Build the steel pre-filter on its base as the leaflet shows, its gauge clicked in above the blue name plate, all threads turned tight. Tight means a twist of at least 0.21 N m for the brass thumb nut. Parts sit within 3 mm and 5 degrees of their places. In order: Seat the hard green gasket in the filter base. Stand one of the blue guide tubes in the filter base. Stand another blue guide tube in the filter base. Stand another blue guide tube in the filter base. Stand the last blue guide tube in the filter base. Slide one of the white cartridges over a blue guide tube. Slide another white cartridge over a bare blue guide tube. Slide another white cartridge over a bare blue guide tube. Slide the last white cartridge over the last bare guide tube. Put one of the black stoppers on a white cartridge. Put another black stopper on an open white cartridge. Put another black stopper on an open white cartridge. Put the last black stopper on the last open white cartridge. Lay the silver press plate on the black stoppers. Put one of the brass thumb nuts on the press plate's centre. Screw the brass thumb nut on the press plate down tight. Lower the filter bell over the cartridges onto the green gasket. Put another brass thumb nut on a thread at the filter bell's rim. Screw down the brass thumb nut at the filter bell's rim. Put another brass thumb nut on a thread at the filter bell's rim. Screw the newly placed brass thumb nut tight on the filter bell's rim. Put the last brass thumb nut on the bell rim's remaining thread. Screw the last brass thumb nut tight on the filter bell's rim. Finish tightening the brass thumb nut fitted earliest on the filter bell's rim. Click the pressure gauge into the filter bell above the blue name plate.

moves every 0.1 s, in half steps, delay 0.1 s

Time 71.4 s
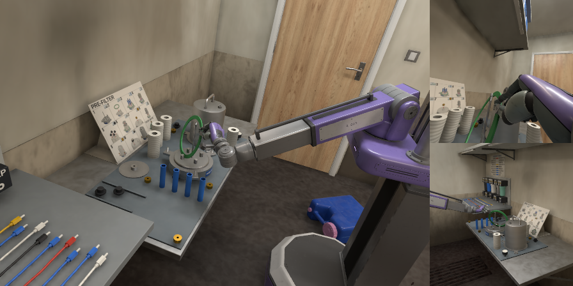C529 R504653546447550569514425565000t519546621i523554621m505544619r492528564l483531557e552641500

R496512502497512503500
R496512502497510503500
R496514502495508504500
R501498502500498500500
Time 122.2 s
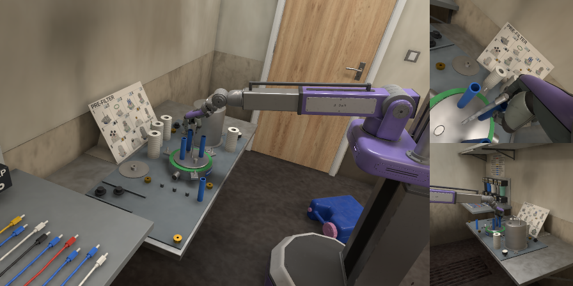C529 R491667566499600500406499534015t515532621i523562623m507563622r492528565l483531557e543612555

R503508501
R503508501
R503510501
R503510501
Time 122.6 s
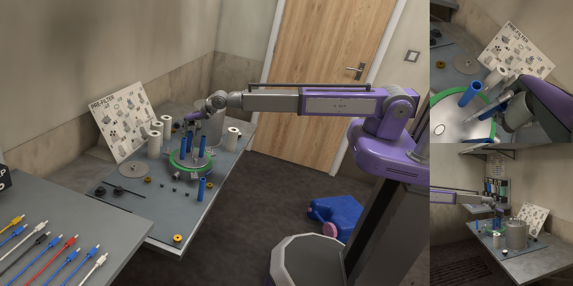C529 R491669566499600500406499534015t515532621i523562623m507563622r492528565l483531557e543614556

hold
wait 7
Rt501519492i499490497m499490496
Rt500506498i500497499m500497499r500500499l501500500
Rt500499500i500501500m500501500r500500501l501500500
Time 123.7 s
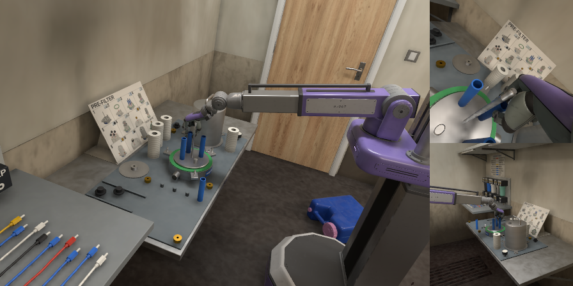C529 R491670566499600500406499534015t515532621i524562623m507563623r492528565l483531557e543615556

Rr499500500l500500501
Rt500499500i499501500m500501500r500500499l499500500
Rm500501500r500500499
Rt500497500i500503501m500503500
Rt500493500i500508500m500508500r500500503l501499504
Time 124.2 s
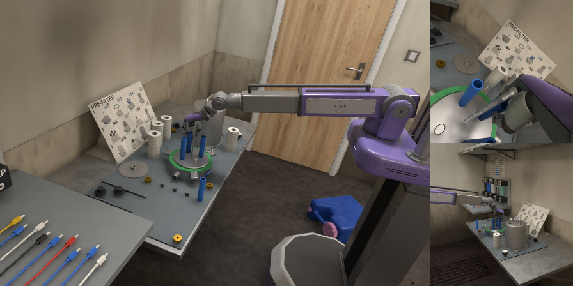C529 R491671566499600500406499534020t515529622i523564623m507565623r492528565l482531556e543616556

Rt500492500i500509500m500509500r500501506l501499507
Rt500495500i500506499m500505500l500501507
Ri501503499r499502508l500501505
Ri501500499l499502508
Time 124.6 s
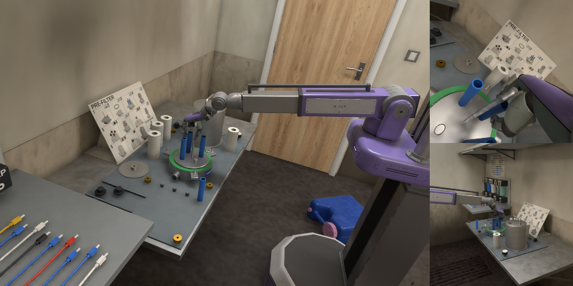C529 R491671566499600500406499534035t515522622i523572624m507573623r492529570l483530562e543616556

Rr499502505
Rl500501505
Rr500501502
Rl500501502
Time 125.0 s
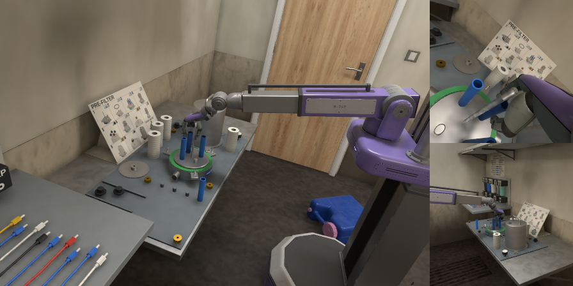C529 R491671566499600500406499534036t515522622i524572623m507573623r491531578l482532569e543616556

hold
Rt500499500i500501500m500501500
R502480499i500502500
R502454499
R506422499500496500500
R514398498500490500500
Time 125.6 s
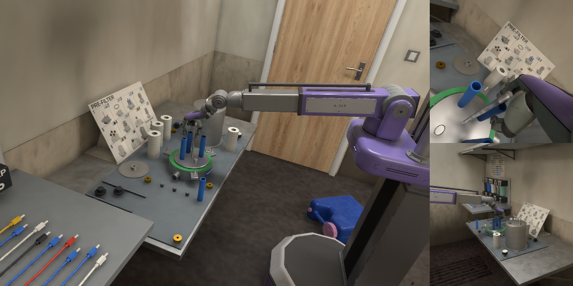C529 R491667566499600500406499534038t514521622i524574623m507574623r491532579l482532570e543612555

R520392486500482500500
R526402471499474498500
R521428440499474498500
R514458410500480500500
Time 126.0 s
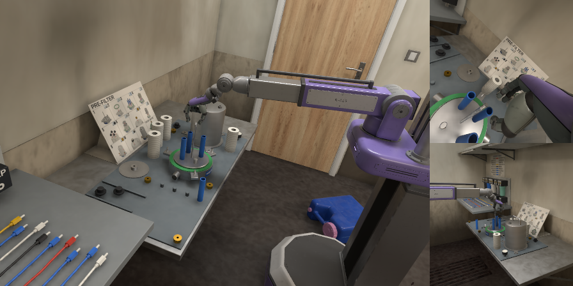C529 R494648563499600500403499523038t514521622i524574623m507574623r491532579l482532570e547596555

R503486385
R496506375497502499500
R494524371497514499500
R499536371499522498500
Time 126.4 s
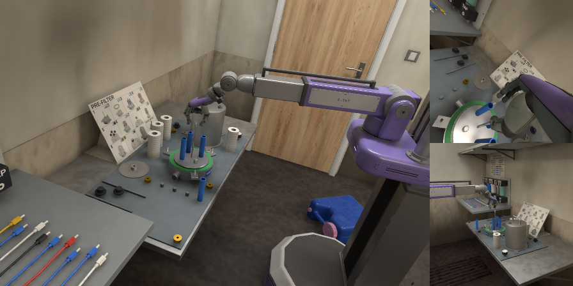C529 R495643546499600501401499515038t514521622i524574623m507574623r491532579l482532570e549592540

R508544376500528500500
R518552380500532500500
R531560389500534500500
R546568402500536500500
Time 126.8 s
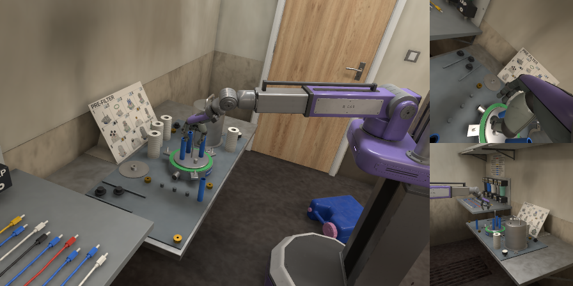C529 R496652517500600500406500533038t514521622i524574623m507574623r491532579l482532570e549599514

R559578421500532500500
R566586442500528500500
R554578465498520501500
R535564484
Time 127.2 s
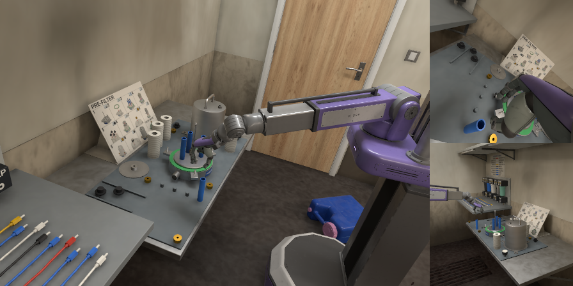C529 R506667501500600501415499553038t514521622i524574623m507574623r491532579l482532570e556612495

R514542498499504498500
hold
hold
hold
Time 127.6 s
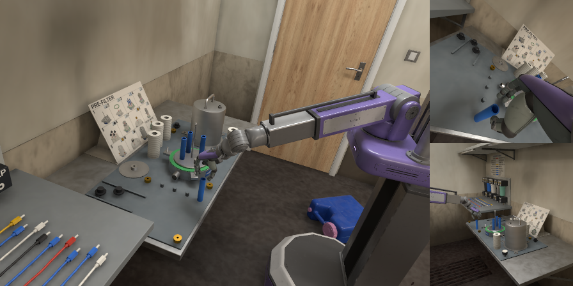C529 R510677499500600500418500557038t514521622i524574623m507574623r491532579l482532570e559620492

R503498501
hold
R503510501
R501526502
R501538502
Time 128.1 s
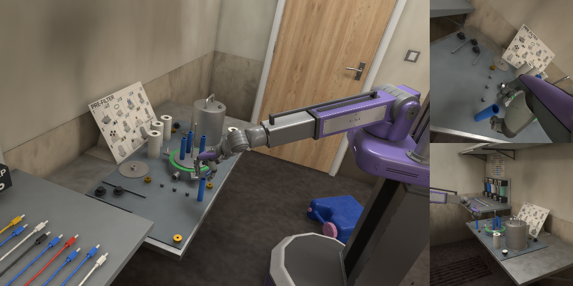C529 R511678498500600500418500557038t514521622i524574623m507574623r491532579l482532570e559621492

R501538502
R503526501
R501510502
hold
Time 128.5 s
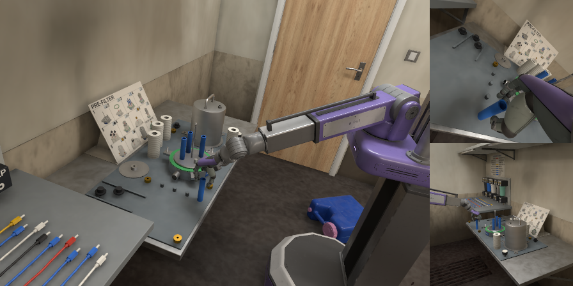C529 R510685499500600500418500557038t514521622i524574623m507574623r491532579l482532570e558627492

hold
R503498501t501503500i500497500m500496500
Rt501507500i500493500m500493500
Rt500510500i500490500m500490500
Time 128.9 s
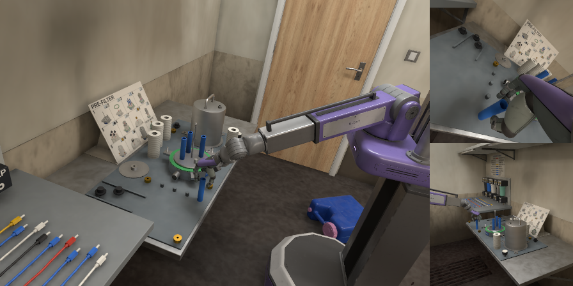C529 R510685499500600500418500557035t515522622i524573623m507572623r491532579l482532570e558627492

Rt500511501i500489500m500489500
Rt500510500i500490499m500495500
Rt500499500i499495499m499500499
Rt501507497i499498500m499495498r500500499l501500500
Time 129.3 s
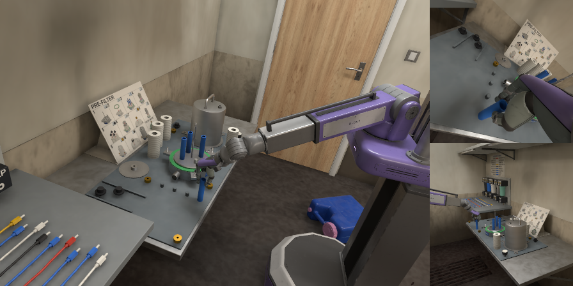C529 R510685499500600500418500557017t515531623i525562623m507564624r491532579l482532570e558627492

Rt502518493i498494499m499489496r500499496l501499497
Rt503523491i498491498m500488496l502499496
Rt502521492r500499496
Rt502521492i498490498m499488496r500499496l502500496
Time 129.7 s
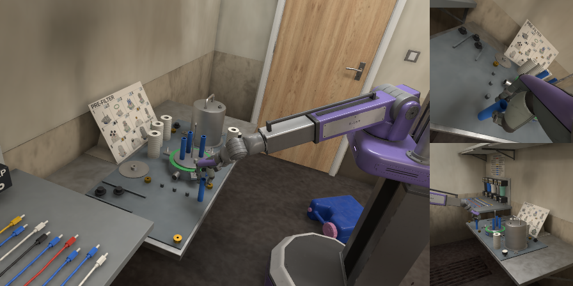C529 R510685499500600500418500557015t515532622i524562623m506562623r491531576l483531567e558627492

Rr500499496l501499496
Rr500499496l501499496
Rt502522491r500499496l501499496
Rr500499496l501500496
